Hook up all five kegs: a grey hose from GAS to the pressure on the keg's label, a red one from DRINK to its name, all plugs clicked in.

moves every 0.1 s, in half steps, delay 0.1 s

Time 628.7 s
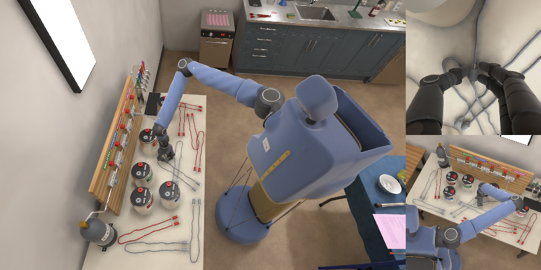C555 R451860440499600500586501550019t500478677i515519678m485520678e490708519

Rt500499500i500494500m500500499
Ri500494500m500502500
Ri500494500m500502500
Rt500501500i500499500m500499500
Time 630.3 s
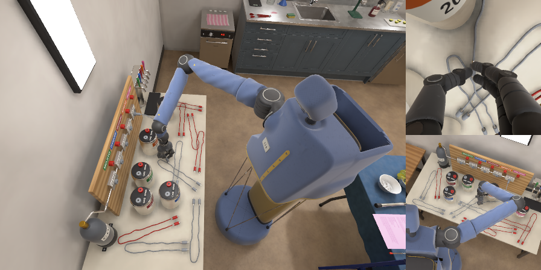C555 R451850441499600500587501550000t500486675i515505676m485510676e491703522

R501498499t500501502m500499502
Rm500498501
Rt500503501m500496501
Rt500505500m500496500
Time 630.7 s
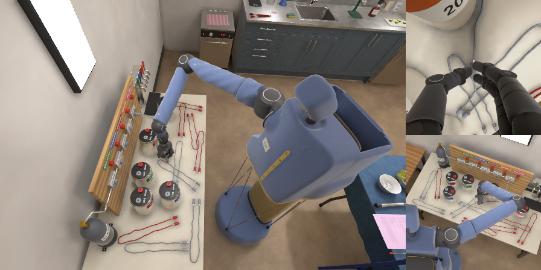C555 R451850441500600500587500550000t500487677i515507678m485510678e491702522

Rt500504498i500498499m500497498
Rt500509496i500493498m500493497
R501492499t500503497i500498498m500499498
R501488499t500492501i500510501m500510501
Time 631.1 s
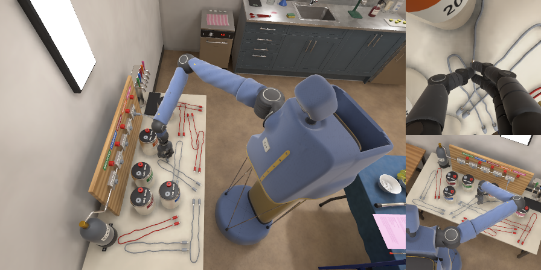C555 R452850441500600500587500550000t500492675i515505677m485505677e491702522

Rt500484501i500518501m500518501
Rt500484502i500518502m500517502
Ri500511501m500510501
Ri500505500
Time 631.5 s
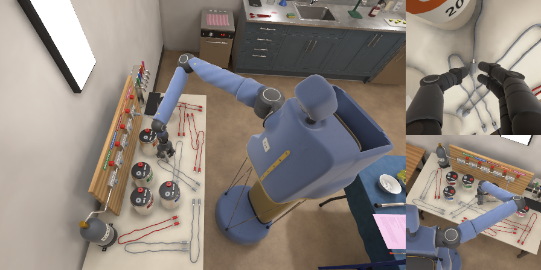C555 R451849441500600500587500550022t500477676i515521678m485522678e491702522

hold
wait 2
R503524497
R501548496500502500500
R500548497
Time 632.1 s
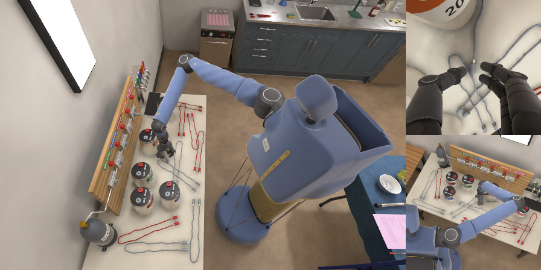C555 R451849441500600500587500550027t500475677i515524678m485524678e491703521

R500532497
R504522499
R503516500
R503508500
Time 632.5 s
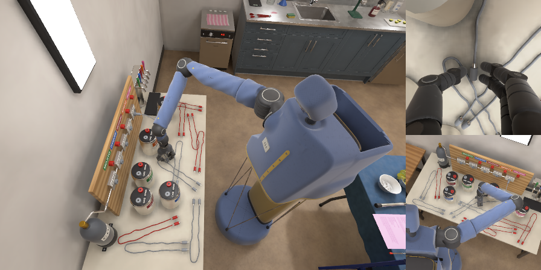C555 R451859440500600500587500549027t500474677i515524678m485524678e489708519

hold
R504506501
hold
Rt500498501
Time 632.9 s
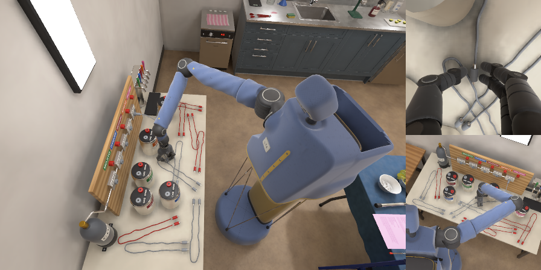C555 R451860440499600500587501549026t500476676i515524678m485524678e490708519

R504500504
R506494506
R504498504t500498501
hold
R503500500
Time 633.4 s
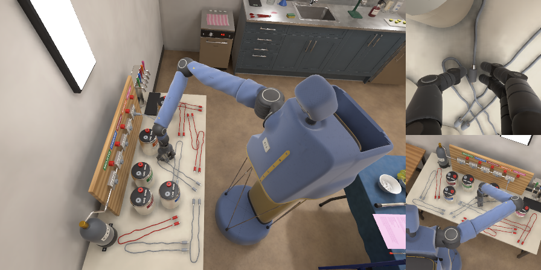C555 R451860441499600500587501549027t500474677i515524678m485524678e490708520

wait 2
R503502500t500505500i500495500m500495500
hold
R504504501t500505500i500495500m500495500
R506506503t500499500i500495500m500495500
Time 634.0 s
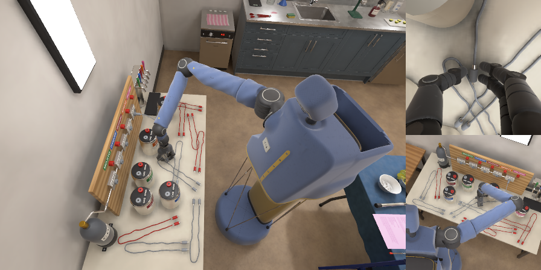C555 R451860441499600500587501549024t500475677i515522678m485522678e490708520

Rt500499500i500495500m500499500
Ri500495500
R504506501i500495500
Ri500495500
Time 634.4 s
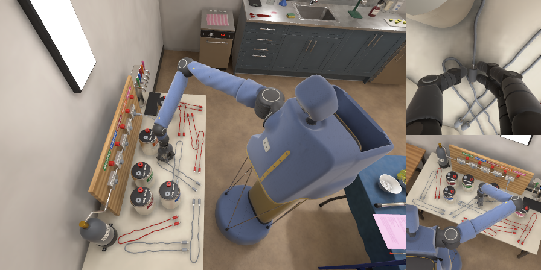C555 R451860441499600500587501550019t500475677i515515678m485518678e490708520

Ri500495500
Ri500495500
R504504501i500495500
R504502501i500495500
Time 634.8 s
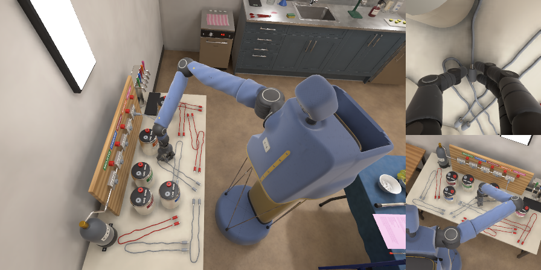C555 R451860441499600499587501550016t500475676i515510678m485518678e490708520

R504500501i500494500
R504496501t500504499i500497499m500496499
R504486501t500512496i500493496m500490497e496492496
R503472500t500515495i500491495m500488496e500484503
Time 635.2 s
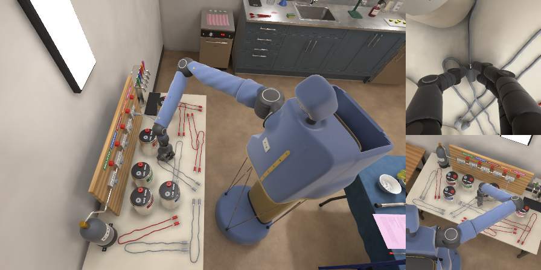C555 R451859441499600500587501550014t500475677i515505679m485518678e490708520

R503452497t500508498i500495498m500494498e505476511
R503442497t500503500i500497500m500497500
R503460497t500503500i500497499m500498500
R501484499t500499503i500507502m500501503
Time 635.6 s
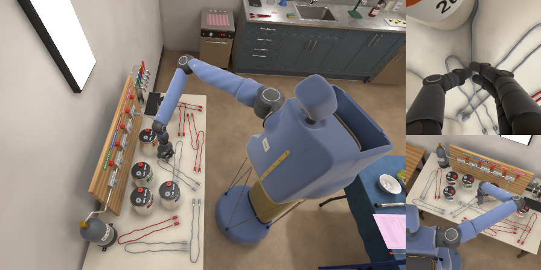C555 R451851441500600500587500549000t500486674i515500676m485508675e491703522

Rt500499503m500500503
Rt500501502m500499502
Rt500504501
Rt500499500i500507500m500505500
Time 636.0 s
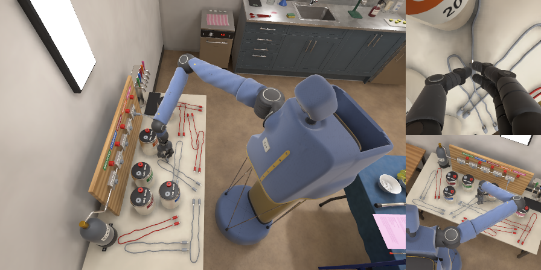C555 R451850441500600500587500549000t500486677i515506678m485508678e491702522

R503492500t500489500i500515500m500514500
R501488499t500487500i500516500m500516500
R501490499t500490500
hold
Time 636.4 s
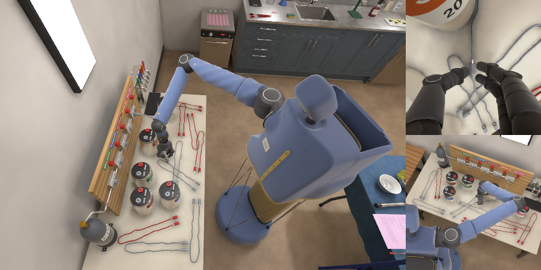C555 R451849441500600500587500549017t500479677i515518678m485518678e492702522

hold
Ri500501500
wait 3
R506522506500494500500
R507546513500488500500
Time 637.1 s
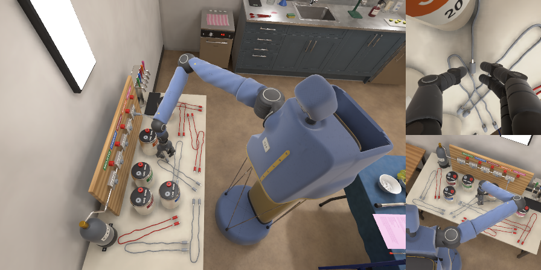C555 R451849441500600500587500549027t500474677i515524678m485524678e492702522

R507546510500490500500
R503530503
R503520497
R503514497
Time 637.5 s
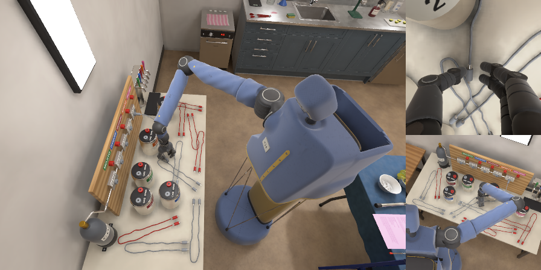C555 R452858443500600500584499555027t500474677i515524678m485524678e491706521

R507506499
R513500502
R514498503
R513498502
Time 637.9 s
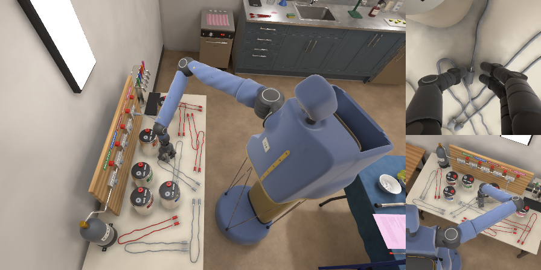C555 R453860443500600500584500555027t500474677i515524678m485524678e491707521

R510498499
hold
hold
hold
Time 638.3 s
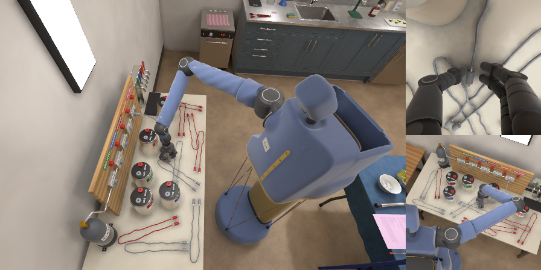C555 R455860444500600500584500555027t500474677i515524678m485524678e492708522

hold
hold
hold
hold
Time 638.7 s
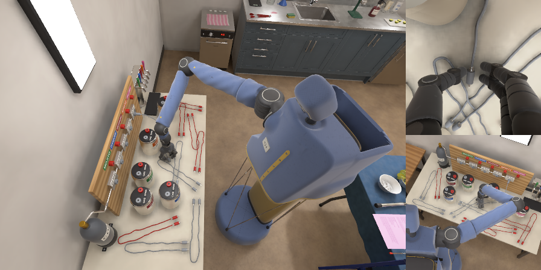C555 R455860444500600500584500555027t500474677i515524678m485524678e492708522

hold
hold
R500496492
R497494483
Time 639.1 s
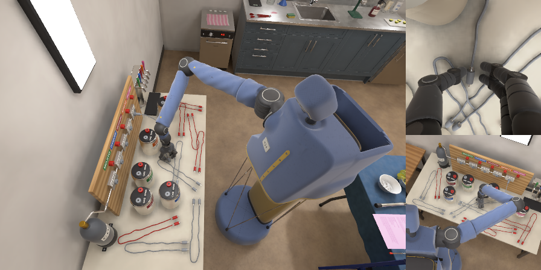C555 R455860444500600500584500554027t500474677i515524678m485524678e492708522

R497496486
R500500494
hold
hold
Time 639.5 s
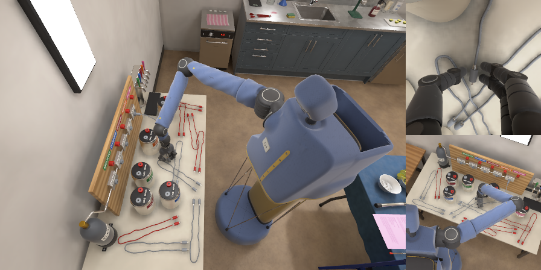C555 R454860441500600500584500554027t500474677i515524678m485524678e491708520

hold
R503498497t500506500i500496500m500495500
R503500497
R501500499t500506500i500496500m500495500e497498497
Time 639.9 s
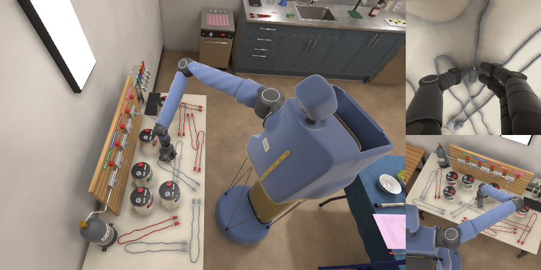C555 R454860441500600500584500554025t500476677i515523678m485523678e491708520

R503502500t500506500i500495500m500494500
Rt500506500m500495500
R504502501500500500500t500501500i500495500m500499500
R504502501i500495500
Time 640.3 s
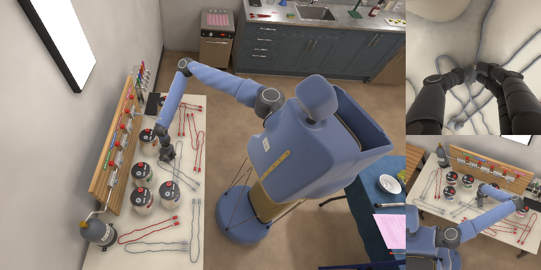C555 R454861441500600500584500555014t500482677i515517678m485518679e490708520

Rt500503499i500499500m500497499
Rt500513495i500494497m500490496
Rt500522491i500487494m500483494
R503500500t500528487i500481492m500478491
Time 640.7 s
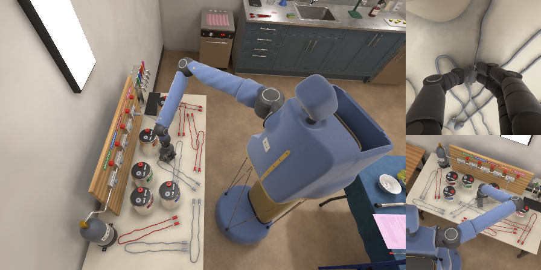C555 R454861441499600500584501555012t500482677i515516678m485517678e490708520

R504498499t500526487i500482492
R504496499
R503492500
R503480500
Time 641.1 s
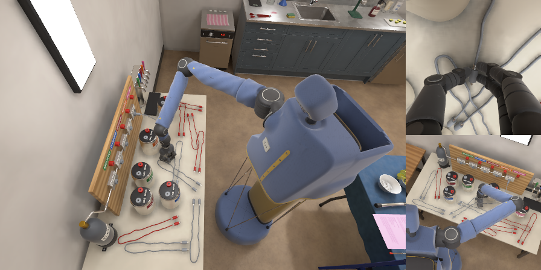C555 R454861441500600500584500555009t500484676i515515678m485517678e490708520

R501468499
R501452499
R501444499
R501460499
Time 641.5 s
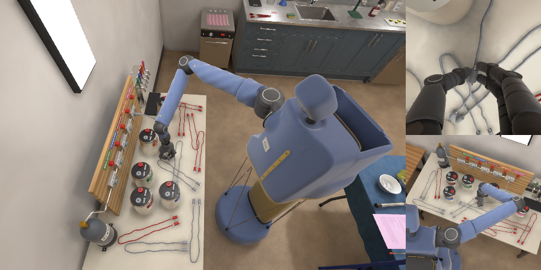C555 R454853441500600500584501554009t500484676i515515678m485517678e492705522

R503486500
hold
hold
hold
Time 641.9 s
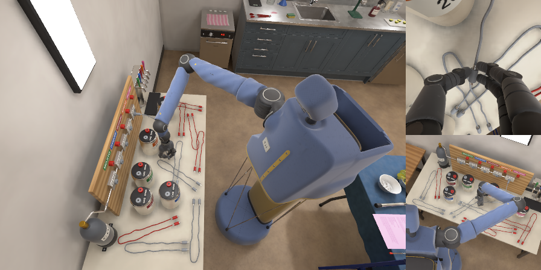C555 R454850441500600500584500555009t500484676i515515678m485517678e493703523

R507478499494532494500e512492516
R511462500487564487500e529494533
R518454502485580484500e543492547
R525454503483580483500
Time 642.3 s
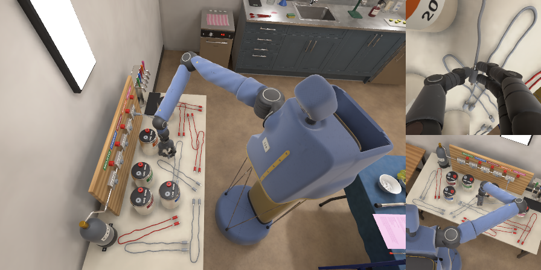C555 R455846441505600493596497527009t500484676i515515678m485517678e495702527

R531450503483580483500
R535450508483580483500
R539448509483578483500
R542446512482578484500
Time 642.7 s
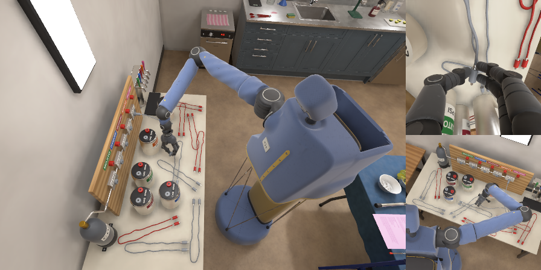C555 R462836442508597477594485470009t500484676i515515678m485517678e508701539

R544446516480578486500
R545444521478576488500
R542442523475574491500
R538444527473572493500
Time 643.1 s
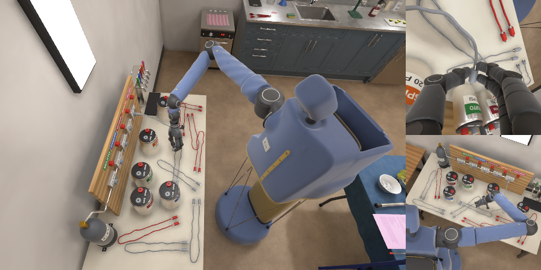C555 R470826445501593463567472431009t500484676i515515678m485517678e530699555

R533448532470570495500
R531452534467568498500e649476550
R525458540463566499500
R518464544460564499500
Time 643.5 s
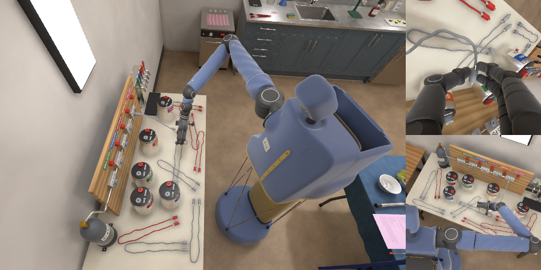C555 R477814453478582448519451415009t500484676i515515677m485517678e560693567

R509468550459564501500e631486523
R503474555459562501500e620494515
R495476561456560504500e606500509
R490480568453558503500e588504504
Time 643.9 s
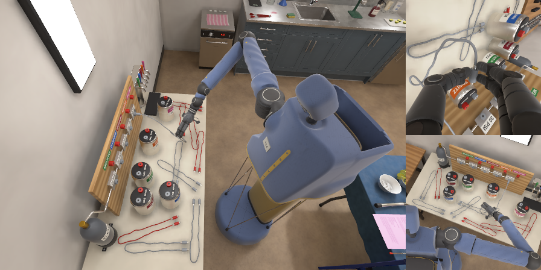C555 R477808462456568442486431429009t500484676i515515677m485517678e587690572

R483478575453556503500e576512501
R477478583450556503500
R472480589448554503500e538518496
R466478594445550503500e496498501
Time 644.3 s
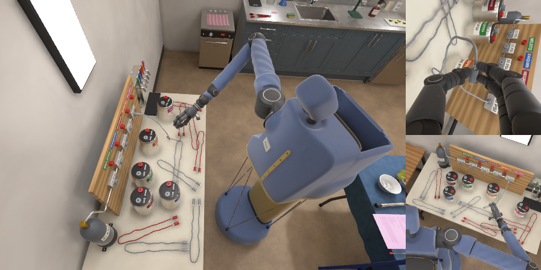C555 R472802480428545447463411473009t500484676i515515677m485517678e604691572

R460480603443548502500e450482501
R459482607442546503500e422480500
R457482605442542503500e402484497
R457484603441540505500e398498496
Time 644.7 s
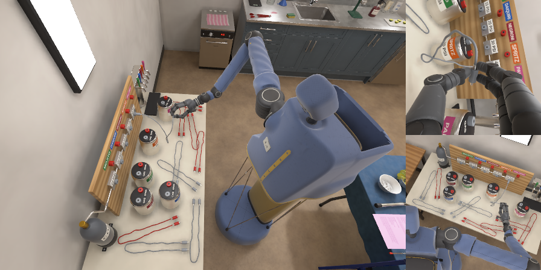C555 R464797503412525459463410525009t500484676i515515677m485517678e598688572

R456486601438538505500
R455484603436538506500
R456490595436536506500e417532492
R458494586436534506500e398524487
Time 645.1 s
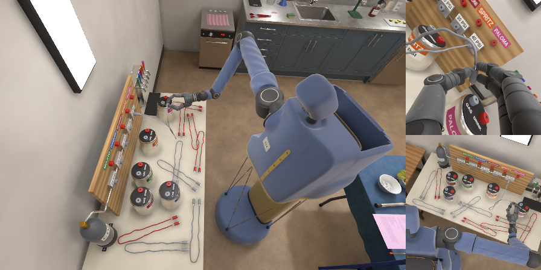C555 R454794525403508476477432570009t500484676i515515677m485517678e584690572

R458502571438532505500e397528483
R460508556439530503500
R464514538443528505500
R471518525450526506500
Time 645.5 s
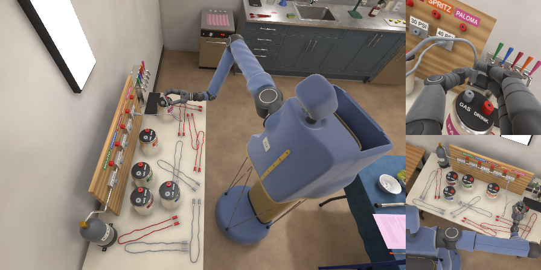C555 R445795540400500495495471596009t500484676i515515677m485517678e568694569

R483514508467518504500
R494506500487508501500
hold
hold
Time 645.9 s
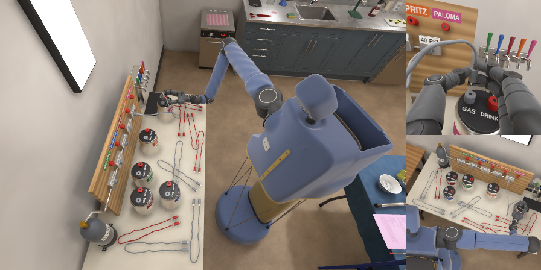C555 R442797543400497505505490599009t500484676i515515677m485517678e558698566

hold
hold
R500498497
hold
